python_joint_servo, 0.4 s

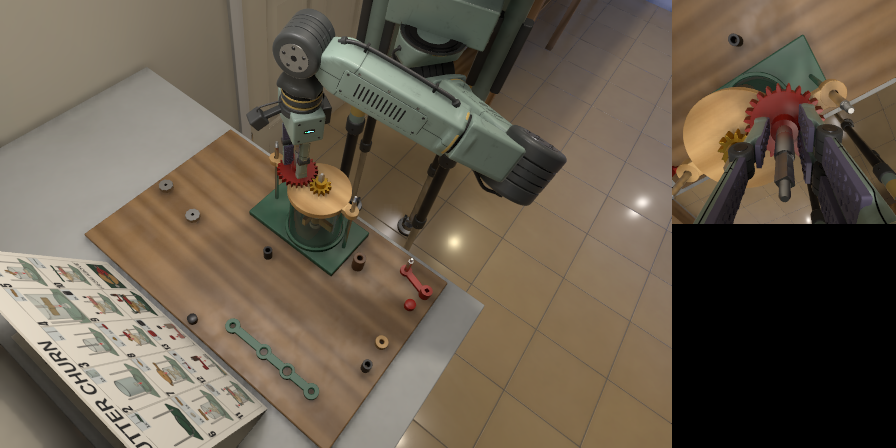R joints -41 106 61 124 -120 -104 138, 531 -143 187, 0 0 -100, -74 -67 0, 26. Torso joints 619. Base. Camera 1025 50 807, -54 -11 -84, -36 93 11
arm.servo_j([-0.722, 1.848, 1.066, 2.162, -2.097, -1.810, 2.402])
arm.gripper.move(0.026)
torso.move(0.619)
base.move(0.000, 0.000, 0.000)

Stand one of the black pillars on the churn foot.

arm.servo_j([-0.719, 1.853, 1.056, 2.152, -2.106, -1.819, 2.402])
arm.gripper.move(0.035)
